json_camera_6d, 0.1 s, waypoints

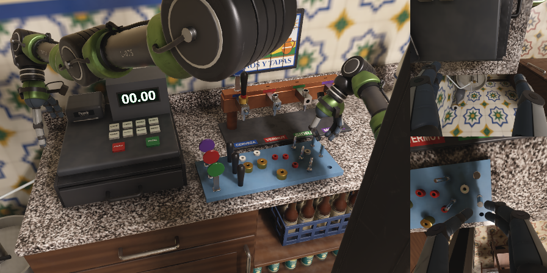R 399 -2 1099, 6 80 60, 98 -17 13, 20, tips 0 -19 146, 12 18 147, -12 18 147. L -456 -28 961, 4 80 60, 9 60 -80, 126, tips 0 75 145, 12 -74 147, -12 -74 147. Base. Camera 1687, -4 -80 -60
{"right": {"position": [0.399, -0.002, 1.099], "rotation": [-0.203, -0.579, 0.790, 0.978, -0.167, 0.129], "gripper": 0.020, "thumb": [0.000, -0.019, 0.146], "index": [0.012, 0.018, 0.147], "middle": [-0.012, 0.018, 0.147]}, "left": {"position": [-0.456, -0.028, 0.961], "rotation": [0.995, -0.089, 0.049, 0.093, 0.595, -0.798], "gripper": 0.126, "thumb": [0.000, 0.075, 0.145], "index": [0.012, -0.074, 0.147], "middle": [-0.012, -0.074, 0.147]}, "base": [0.000, 0.000, 0.000]}

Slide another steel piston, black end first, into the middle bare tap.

{"right": {"position": [0.401, 0.021, 1.115], "rotation": [-0.203, -0.578, 0.790, 0.977, -0.168, 0.129], "gripper": 0.020, "thumb": [0.000, -0.019, 0.145], "index": [0.012, 0.018, 0.147], "middle": [-0.012, 0.018, 0.147]}, "left": {"position": [-0.456, -0.028, 0.962], "rotation": [0.994, -0.098, 0.056, 0.103, 0.591, -0.800], "gripper": 0.126, "thumb": [0.000, 0.075, 0.145], "index": [0.012, -0.074, 0.147], "middle": [-0.012, -0.074, 0.147]}, "base": [0.000, 0.000, 0.000]}
